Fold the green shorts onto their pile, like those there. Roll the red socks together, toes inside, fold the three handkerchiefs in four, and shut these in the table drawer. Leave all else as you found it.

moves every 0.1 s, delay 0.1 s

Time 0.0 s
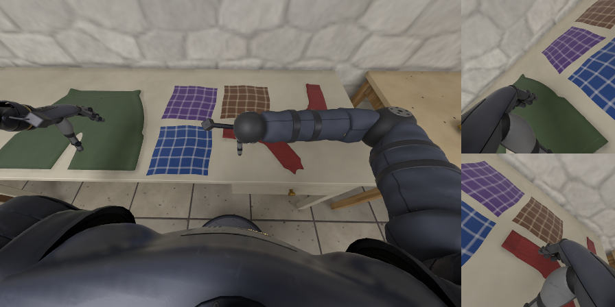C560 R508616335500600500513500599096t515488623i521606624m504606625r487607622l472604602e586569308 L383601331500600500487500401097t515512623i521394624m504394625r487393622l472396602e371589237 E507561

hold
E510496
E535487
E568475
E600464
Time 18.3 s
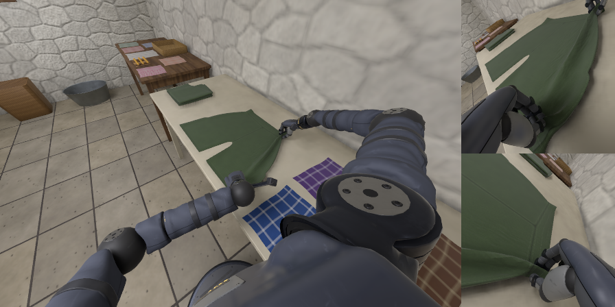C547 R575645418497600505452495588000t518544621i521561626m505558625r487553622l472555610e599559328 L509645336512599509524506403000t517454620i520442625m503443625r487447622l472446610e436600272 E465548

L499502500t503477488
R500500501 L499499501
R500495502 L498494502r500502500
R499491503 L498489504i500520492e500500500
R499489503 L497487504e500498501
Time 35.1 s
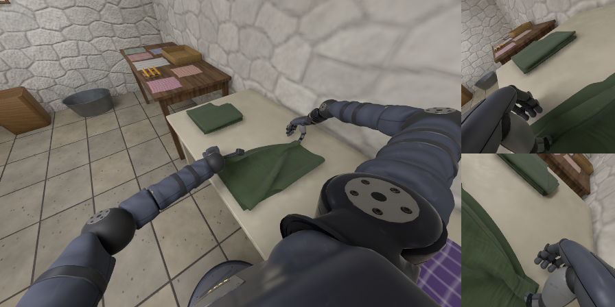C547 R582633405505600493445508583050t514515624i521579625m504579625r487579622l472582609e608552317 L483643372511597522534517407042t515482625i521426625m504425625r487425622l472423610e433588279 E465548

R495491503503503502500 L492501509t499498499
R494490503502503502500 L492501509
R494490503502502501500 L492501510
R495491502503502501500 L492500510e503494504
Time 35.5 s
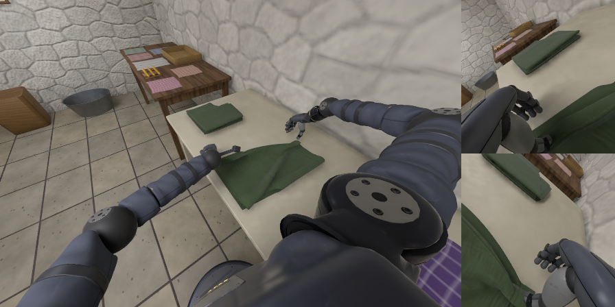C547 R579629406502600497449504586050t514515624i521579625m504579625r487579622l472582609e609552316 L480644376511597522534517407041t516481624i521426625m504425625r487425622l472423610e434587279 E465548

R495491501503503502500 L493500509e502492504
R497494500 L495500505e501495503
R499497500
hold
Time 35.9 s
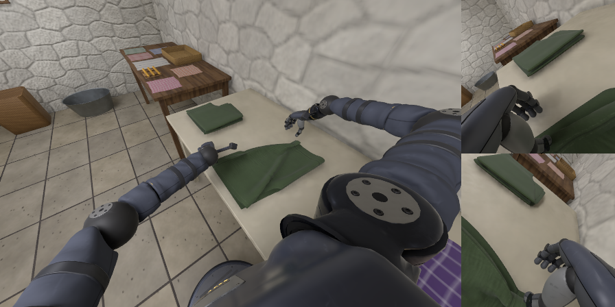C547 R578626407500600500451500587050t514515624i521579625m504579625r487579622l472582609e610551314 L478643379511597522534517407041t515481624i521426625m504425625r487425622l472423610e435585281 E465548

R500500500
R497500499t501498500i500501500m500501500r500501500l500501500 L499498500t499501501i500498500m500498500r500498500l500498500
R485496494501498501500 L496485500t499502501
R473492489503497502500t500498500i500502500m500502500r500502500l500501500 L492470499t499505501i500496500m500496500r500496500l500496500
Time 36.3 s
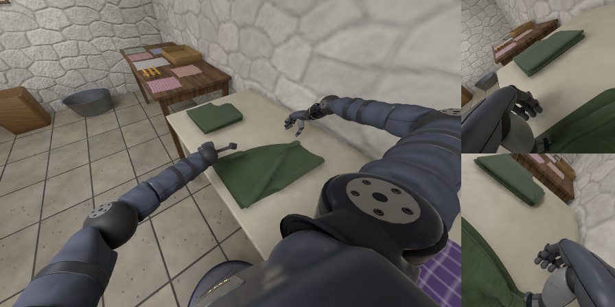C547 R577626406500600500451500587051t515514624i521580625m504580625r487580622l472583609e610551314 L477643379510597522534517407042t515481624i521425625m504424625r487424622l472422610e433584281 E465548

R466491486503496502500 L488464495t500504500i500496500r500496500
R465490485503496502500t500498500i500502500m500502500r500502500l500502500 L485466491500500501500t501503500m500497500l500497500
R466491485503496502500 L481474485501500502500t501504499i500497500m500497500r500497500l500497500e469488494
R466492485503496502500t500498500i500502500m500502500r500502500l500502500 L477481479502500503500i500497500m500497500r500497500l500497500e465492490
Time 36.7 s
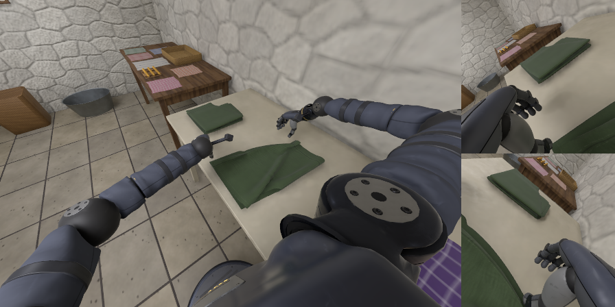C547 R562622401497600505446494584055t515512624i521582625m504582625r487582622l472584609e612550312 L472628376509597523534518408051t515486625i521420625m504420625r487420622l472418610e422579280 E465548

R466493485503496502500 L475486475502499503500t500504500i500497500m500497500r500497500l500497500e464495486
R466494484503496502500t500498500i500502500m500502500r500502500l501502500 L474489474502499503500t500503500i500497500m500497500r500497500l500497500e466497484
R467495483503496502500 L474492473502500503500t500503500i500497500m500497500r500497500e467498482
R467497482503497502500t500498500i500502500m500502500r500503500l500502500 L475493472501500503500t500503500i500497500m500497500r500497500l501497500e469498481
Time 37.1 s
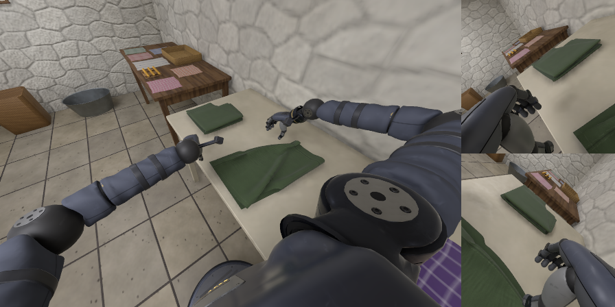C547 R548619395494599509441489580059t515510624i521584625m504584625r487584622l472587609e612549311 L461622366505596526534523409059t515490624i521417625m504417625r487416622l472413610e406577273 E465548

R467499481502497503500t500498500 L475494472501500503500e470497480
R467500480502497503500t500497500i500503500m500503500r500503500l500500501 L474495472501500503500t500503500i500497500m500497500r500497500l500498499e471497478
R468500480503497503500m500502500 L474496472501500503500e473498477
R468499481503497503500t500497500i500503500m500503500r500502500l501501500 L475497472502500502500t500503500i500497500m500497500r500497500l500498499e475498476
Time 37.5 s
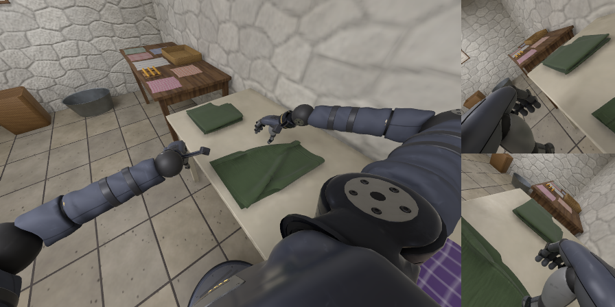C547 R533619386490599513438483577064t515507624i521586625m504586625r487587622l472589609e611550313 L449620354500596529532527409065t515493624i521413625m504413625r487413622l472411609e393576263 E465548

R468500481502498503500l500502499 L475498472502499502500e475498474
R468500480502498502500t500497500i500502500m500502500r500502500l500504499 L475499471501499503500t500503500i500497500m500497500r500497500l500497499e477498473
R468501480502497502500 L475500471501500503500e478499471
R468500480503497503500t500497500i500502500m500502500r500503500l499505498 L475500471502500503500t500503500i500497500m500497500r500497500l500497499e479498470
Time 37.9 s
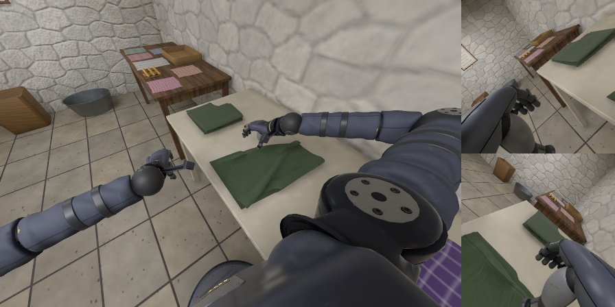C547 R519619378486598516436478574070t515505624i521589625m504589625r487589622l473589609e608552317 L438619341496595531532531410072t515496624i521410625m504410625r487409622l472408608e383576251 E465548

R468500480503498503500t500498500m500502500 L475500471e481498469
R468500480502498503500t500498500i500503500m500503500r501503500l500504499 L475500471502499502500t500503500i500497500m500497500r500497500l500497499e482497467
R469500480502497502500t500498500 L476501471502499502500
R469500480503497502500t500497500i500503500m500503500r500503500l500504498 L476501471502500502500t500504500i500497500m500496500r500497500l500498499
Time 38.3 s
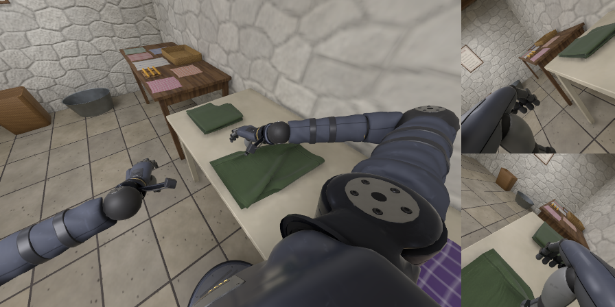C547 R505619370481596519435473571075t515502624i521592625m504592625r488592622l473593608e603554324 L427619329493594535532535412078t515499624i521407625m504407625r487406622l472405607e374575237 E465548

R469500480503498503500r500502500 L475500471501500503500
R468500479502498503500t500498500i500502500m500503500r500502500l500503499 L476500470502499503500t500503500i500497500m500497500r500497500l500498499e487493462
R468500479502497502500e478508520 L476500470502499502500m500498500l500499500
R469500480503497502500t500498500i499503500m500502500r500502500 L476500471502499502500t500503500i500497500m500497500r501497500l500499500
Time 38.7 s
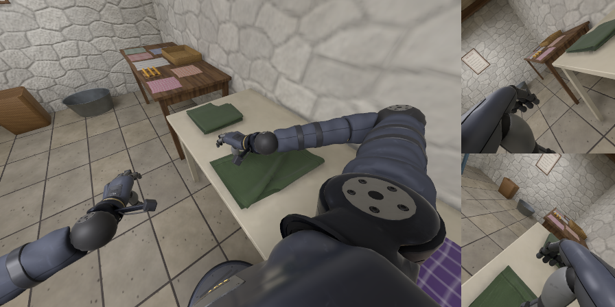C547 R490619361476595522433468567081t515499624i522594625m504595625r488595622l473597606e595558332 L416619316489592537531539413086t515503624i521403625m504403625r487403622l472403606e369572220 E465548

R469500479503497503500r500502500l500501500 L476500471502500502500l500498499
R469501478502498503500t500497500i500502500m500502500r500503500l500502499 L479501472501500502500
R469500479502498502500i500501500 L487501482
R470500479503497502500t500497500i500502500m500503500r500503500l499503499 L496500494
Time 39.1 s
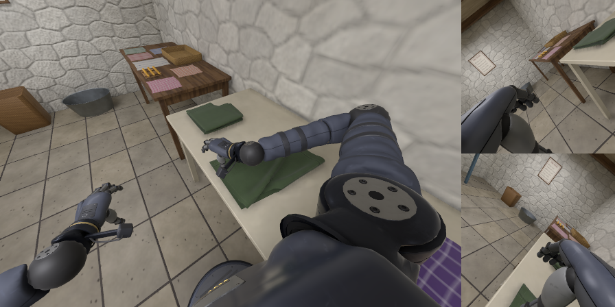C547 R477618352472593525432463563086t515496624i521597625m504597625r488598622l473597606e583564340 L406619305486591539530542414091t515506624i521401625m504401625r488401622l472402606e367570204 E465548

R470501480503497502500e468514514
R472501481502498503500e466512512 L500500501
R482500487501499502500
hold
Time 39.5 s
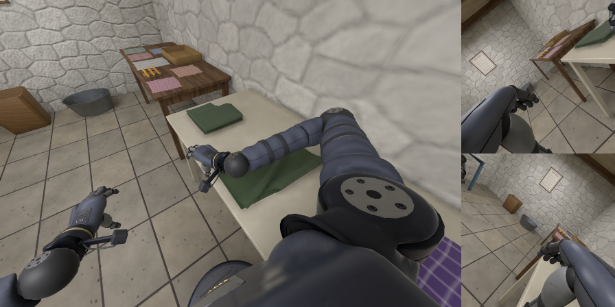C547 R464619344468591527431458559091t515494624i521599625m503599625r488600622l472600605e571569344 L406619304486591539530542414091t515506624i521401625m504401625r488401622l473403606e367570203 E465548

hold
hold
hold
hold
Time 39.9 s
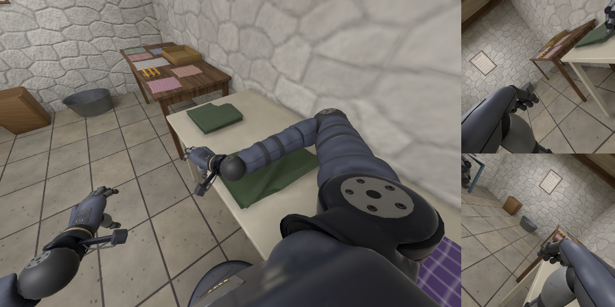C547 R463619344468591527431458559091t515494624i521599625m503599625r488600622l472600605e570569345 L406619304486591539530542414091t515506624i521401625m504401625r488401622l473403606e367570203 E465548

B502500500
R500500500 B509500500
B518500500
L499501502500500500500 B528500500
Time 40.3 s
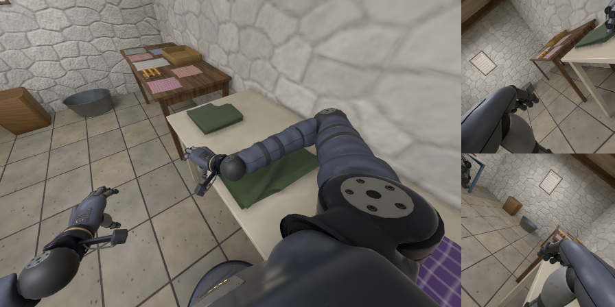C547 R463618344468591528431457559091t515494624i521599625m503599625r488600622l472600605e569569347 L405618304486591540530542414091t515506624i521401625m504401625r488401622l473403606e366570206 E465548

B537500500
B545500500
L499501501 B551500500
B557500500
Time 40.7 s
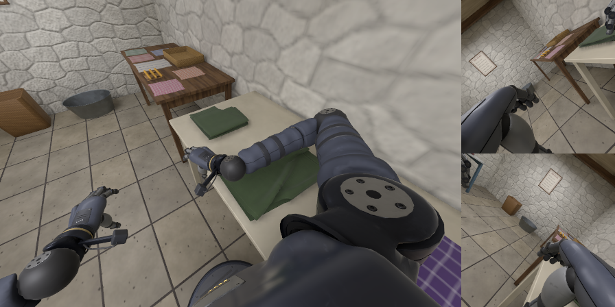C547 R463619344468591527431458559091t515494624i521599625m503599625r488600622l472600605e569569347 L406619304486591540530542414091t515506624i521401625m504401625r488401622l473403606e365570206 E465548

B562500500
B566500500
B568500500
B569500500
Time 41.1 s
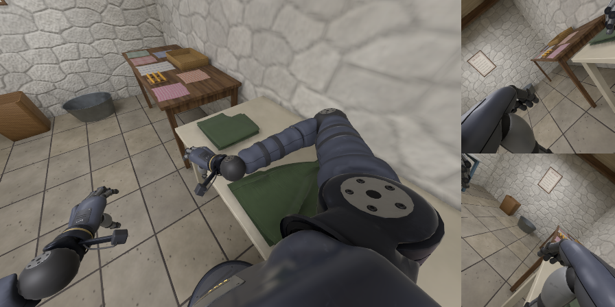C547 R463619344468591527431458559091t515494624i521599625m503599625r488600622l472600605e568569348 L406619304486591540530542414091t515506624i521401625m504401625r488401622l473403606e365570207 E465548

B568500500
B566500500
B562500500
B558500500
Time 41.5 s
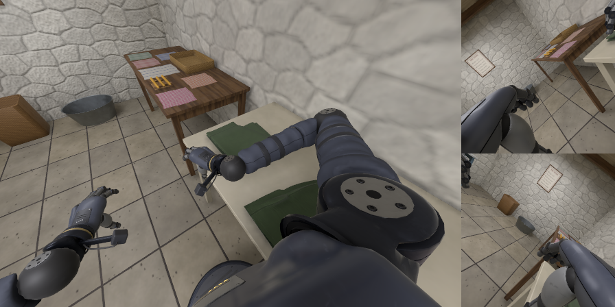C547 R463619344468591527431458559091t515494624i521599625m503599625r488600622l472600605e569569347 L406619304486591539530542414091t515506624i521401625m504401625r488401622l473403606e365570206 E465548

B552500500
B545500500
B537500500
B529500500
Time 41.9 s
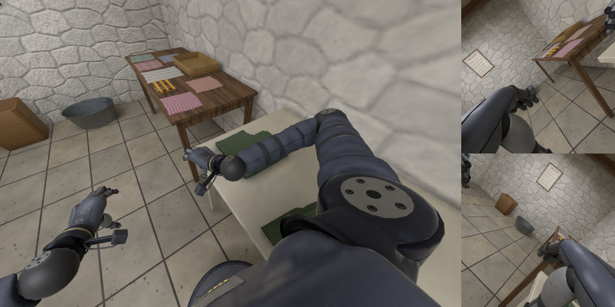C547 R464619343468591527431458559091t515494624i521599625m503599625r488600622l472600605e570569345 L406619304486591539530542414091t515506624i521401625m504401625r488401622l473403606e366570204 E465548

B519500500
B509500500
B502500498
B500500493
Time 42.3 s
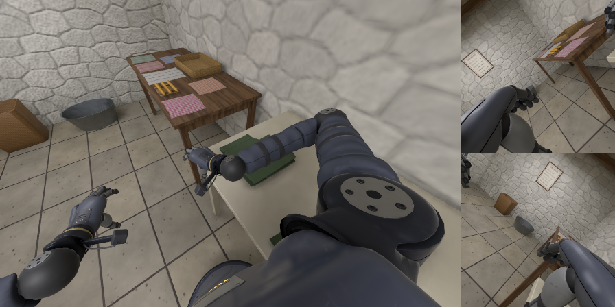C547 R464619343468591527431458559091t515494624i521599625m503599625r488600622l472600605e571569344 L406619304486591539530542414091t515506624i521401625m504401625r488401622l473403606e368570203 E465548

B500500486
B500500479
L500501502 B500500472
R501500500 B500500466
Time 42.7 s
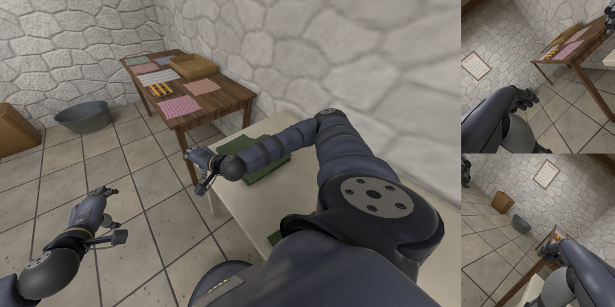C547 R464619344468591527431458559091t515494624i521599625m503599625r488600622l472600605e572569344 L406619304486591540530542414091t515506624i521401625m504401625r488401622l473403606e367570205 E465548

B500500460
B500500454
B500500448
R501500501 L501500501 B500500443
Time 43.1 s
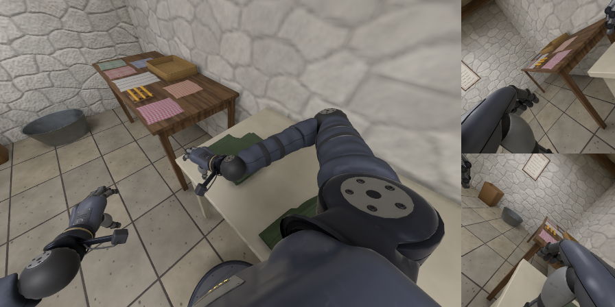C547 R464619344468591527431458559091t515494624i521599625m503599625r488600622l472600605e573569343 L406619304486591540530542414091t515506624i521401625m504401625r488401622l473403606e367570207 E465548

B500500439
B500500434
B500500430
B500500426
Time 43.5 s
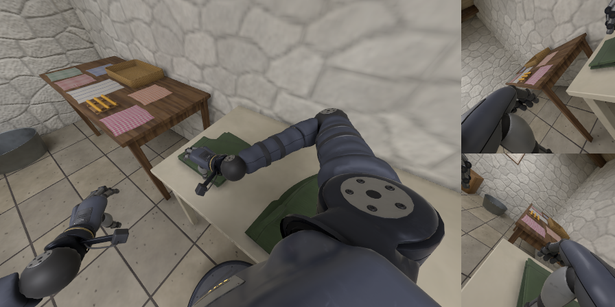C547 R464619344468591527431458559091t515494624i521599625m503599625r488600622l472600605e574569343 L406619304486591540530542414091t515506624i521401625m504401625r488401622l473403606e367570208 E465548

B500500423
R501500500 B500500420
B500500418
B500500417
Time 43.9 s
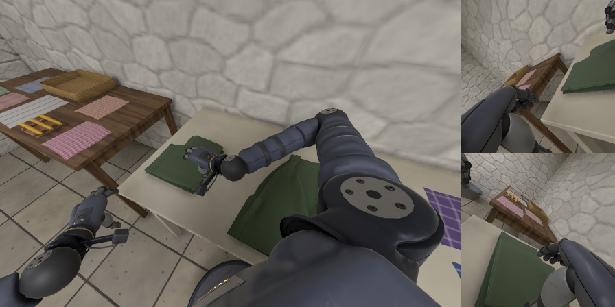C547 R464619344468591527431458559091t515494624i521599625m503599625r488600622l472600605e575569342 L406619304486591539530542414091t515506624i521401625m504401625r488401622l473403606e367570208 E465548

B500500416
B500500415
B500500415
B500500416
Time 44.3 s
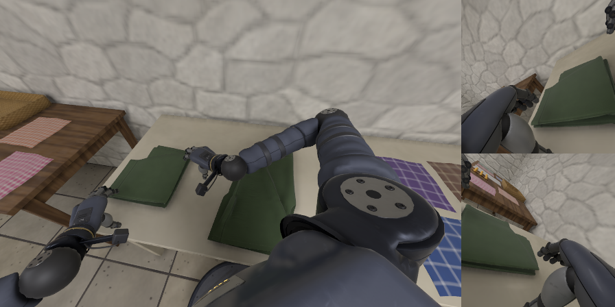C547 R464619344468591527431458559091t515494624i521599625m503599625r488600622l472600605e575569342 L406619304486591539530542414091t515506624i521401625m504401625r488401622l473403606e367570208 E465548

B500500418
B500500420
B500500422
B500500424
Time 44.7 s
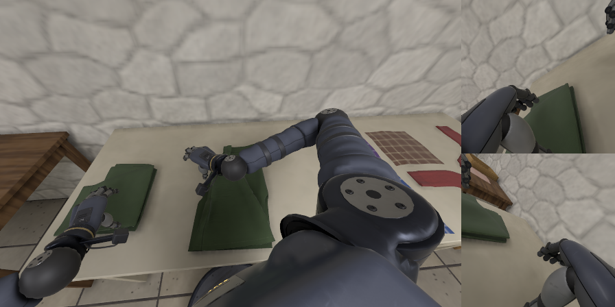C547 R464619344468591527431458559091t515494624i521599625m503599625r488600622l472600605e571569344 L406619304486591539530542414091t515506624i521401625m504401625r488401622l473403606e367570204 E465548

B500500428
B500500432
B500500437
B500500441
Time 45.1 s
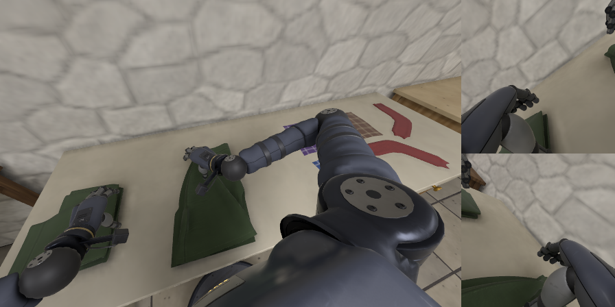C547 R464619344468591527431458559091t515494624i521599625m503599625r488600622l472600605e574569343 L406619304486591539530542414091t515506624i521401625m504401625r488401622l473403606e367570207 E465548

B500500447
R499500500 B500500452
B500500458
B500500464
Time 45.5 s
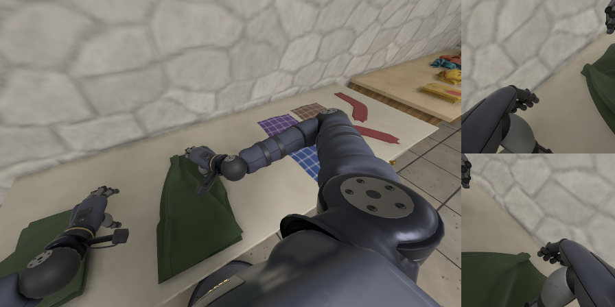C547 R464619344468591527431458559091t515494624i521599625m503599625r488600622l472600605e573569343 L406619304486591539530542414091t515506624i521401625m504401625r488401622l473403606e367570206 E465548

L499500499 B500500471
R499499499 B500500477
B500500483
R499500499 L499500499 B500500490
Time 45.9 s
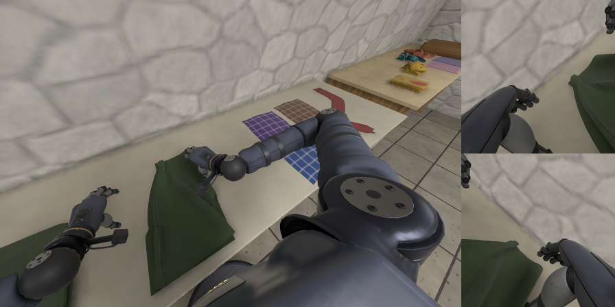C547 R464619344468591527431458559091t515494624i521599625m503599625r488600622l472600605e571569344 L406619304486591539530542414091t515506624i521401625m504401625r488401622l473403606e367570204 E465548

B498500497
B490500500
B477500501
B463500501
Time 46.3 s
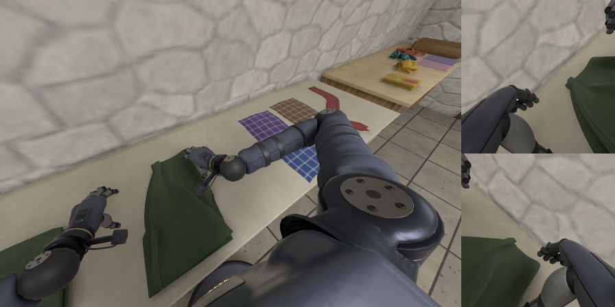C547 R464619343468591527431458559091t515494624i521599625m503599625r488600622l472600605e572569342 L406619303486591539530541414091t515506624i521401625m504401625r488401622l473403606e369570201 E465548

B452500500
B444500500
B441500500
B442500500
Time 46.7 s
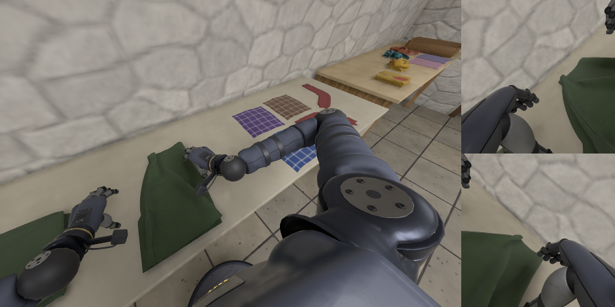C547 R463619344468591527431458559091t515494624i521599625m503599625r488600622l472600605e572569342 L406619304486591540530542414091t515506624i521401625m504401625r488401622l473403606e369570201 E465548

B447500500
L500500501 B455500500
B467500500
B482500500
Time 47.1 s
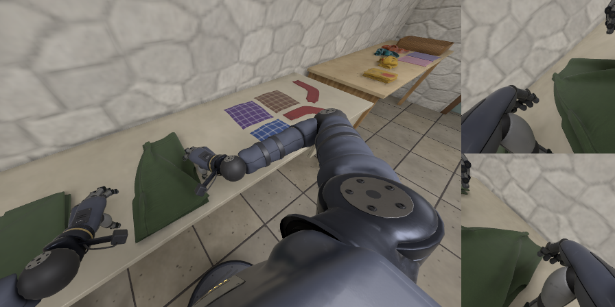C547 R463618344468591528431458559091t515494624i521599625m503599625r488600622l472600605e571569344 L405618304486591540530542415091t515506624i521401625m504401625r488401622l473403606e367570203 E465548

hold
hold
hold
hold
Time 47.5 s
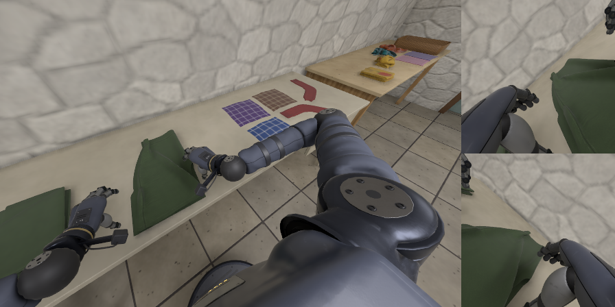C547 R464619344468591527431458559091t515494624i521599625m503599625r488600622l472600605e571569344 L406619304486591540530542414091t515506624i521401625m504401625r488401622l473403606e367570203 E465548

hold
hold
hold
hold
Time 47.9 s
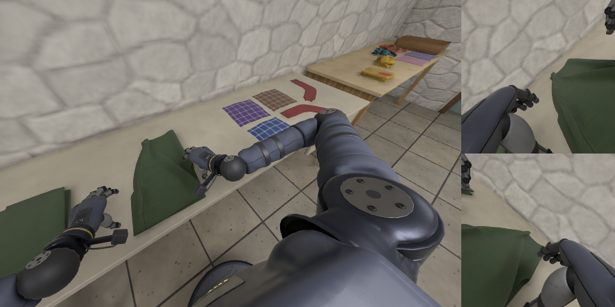C547 R463619344468591527431458559091t515494624i521599625m503599625r488600622l472600605e570569345 L406619304486591540530542414091t515506624i521401625m504401625r488401622l473403606e367570204 E465548

hold
hold
E507501
E529505
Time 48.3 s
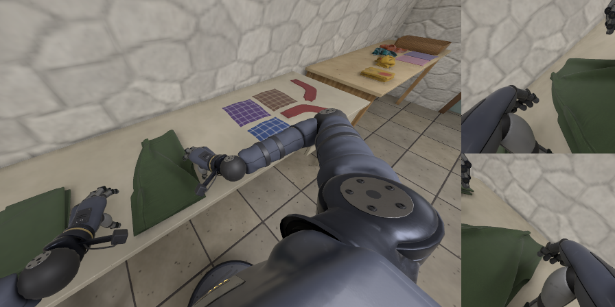C547 R463619344468591527431458559091t515494624i521599625m503599625r488600622l472600605e570569345 L406619304486591540530542414091t515506624i521401625m504401625r488401622l473403606e367570204 E465548

E561510
E593515
E615518
E621519
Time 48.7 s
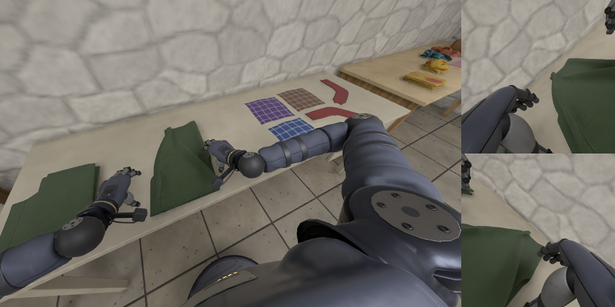C549 R494618349476591535450458575091t515494624i521599625m503599625r488600622l472600605e598569321 L428618326497591542506542409091t515506624i521401625m504401625r488401622l473403606e364569240 E481551

E608518
E579513
hold
hold
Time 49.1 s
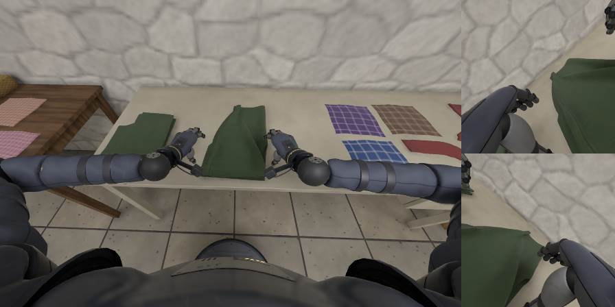C553 R543617341493591542486458590091t515494624i521599625m503599625r488600622l472600605e625568271 L473617348515591539467542415091t515506624i521401625m504401625r488401622l473403606e379568297 E506555

hold
hold
hold
hold
hold
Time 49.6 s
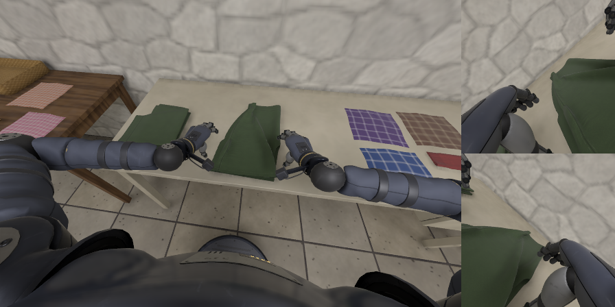C554 R547617339495591542490458590091t515494624i521599625m503599625r488600622l472600605e626567266 L478617349517591538464542417091t515506624i521401625m504401625r488401622l473403606e381568302 E508555

R495509492i500501500 L502509491i500499500m500499500r500499500
R490518484t500499500m501501500r500501500l500501500 L503518481t500501500r500498500l500497499
R487522480501500500500 L504522477501500500500i500499500
R488522480i500501500m500502500r500501500 L504522478i500499500m500499500l500497499
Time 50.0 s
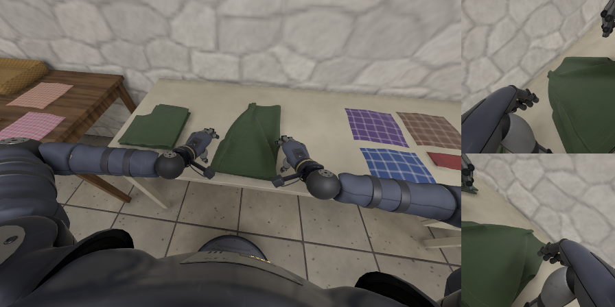C554 R544623333495590542490457590092t514493624i521600625m504600625r488601622l472600605e625573267 L479623343517591539464542417092t515507624i521400625m504400625r488399622l472400605e382573301 E508555

R488522480 L505522478501500499500
R488522481t501499500r500501500l500502499e492517502 L504522478t500501500i500499500m500499500r500499500
R487522481501499500500e491517502 L504522478m500499500
R488522482 L504522480501500500500e507516498
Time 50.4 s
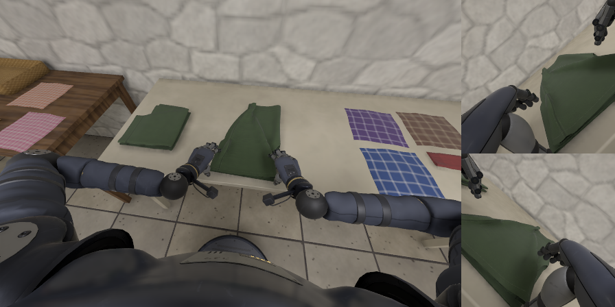C554 R538633325495590543490456589095t515492624i521601625m504601625r488602622l472600605e621581267 L481633333517590540464544417095t514508624i521398625m504399625r488398622l473401605e384581299 E508555

R493525488 L502525488e507514499
R498528496 L501528496
R500526500 L500526500
R500520501 L500520500
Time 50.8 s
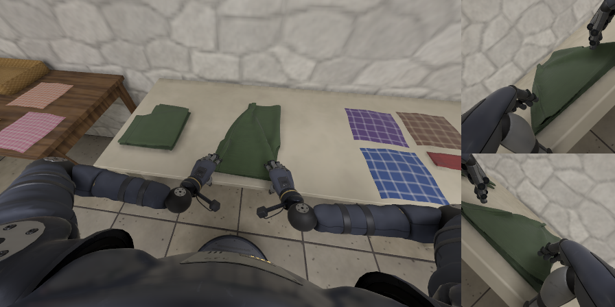C554 R536644322495590544489456589095t515492624i521601625m504601625r488602622l472601604e618587266 L481644330517590541464544418095t514508624i521398625m504399625r488398622l473401605e387587298 E508555

R500514500 L500514500
R500510499 L499510500
R500507500 L500507500
R500505500 L500505500
